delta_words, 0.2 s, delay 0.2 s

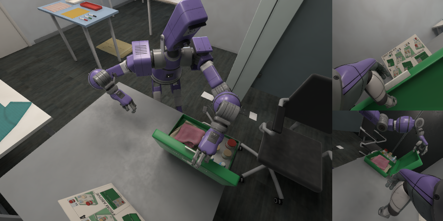R -217 704 561, 0 100 0, 89 0 -46, 59, tips 15 10 124, 23 83 125, 6 84 125, -10 41 66. L 143 612 229, -17 95 -26, 51 31 80, 60, tips 15 -9 125, 24 -84 126, 6 -84 125, -10 -40 66. Base. Camera 1648, 1 79 61, 100 -1 0

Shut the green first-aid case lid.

R right 0 open 1t500499500i500500500m500500500r500500500 L right 16 down 13 away 24 tipaway 8 tipright 5 close 1t500500500i500500500m500500500r500500499 B500500500
